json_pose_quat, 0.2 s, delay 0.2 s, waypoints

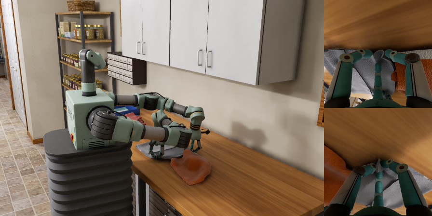R 408 92 16, 0 5 -100, -17 98 5, 7, tips 0 -3 147, 11 8 146, -14 11 146. L 624 105 24, -1 21 -98, 39 -90 -20, 35, tips 0 27 145, 21 -12 145, -21 -12 145. Base. Camera -203 -1373 765, 38 88 -28, 92 -39 1
{"right": {"position": [0.408, 0.092, 0.016], "rotation": [0.000, -0.087, 0.996, 0.024], "gripper": 0.007, "thumb": [0.000, -0.003, 0.147], "index": [0.011, 0.008, 0.146], "middle": [-0.014, 0.011, 0.146]}, "left": {"position": [0.624, 0.105, 0.024], "rotation": [0.107, -0.974, -0.200, -0.015], "gripper": 0.035, "thumb": [0.000, 0.027, 0.145], "index": [0.021, -0.012, 0.145], "middle": [-0.021, -0.012, 0.145]}, "base": [0.000, 0.000, 0.000]}

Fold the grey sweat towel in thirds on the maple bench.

{"right": {"position": [0.408, 0.092, 0.015], "rotation": [0.001, -0.087, 0.996, 0.024], "gripper": 0.015, "thumb": [0.000, 0.019, 0.132], "index": [-0.014, -0.008, 0.128], "middle": [0.011, -0.006, 0.128]}, "left": {"position": [0.623, 0.107, 0.022], "rotation": [0.082, -0.978, -0.192, -0.011], "gripper": 0.002, "thumb": [0.000, 0.013, 0.140], "index": [0.006, -0.003, 0.137], "middle": [-0.005, -0.003, 0.137]}}
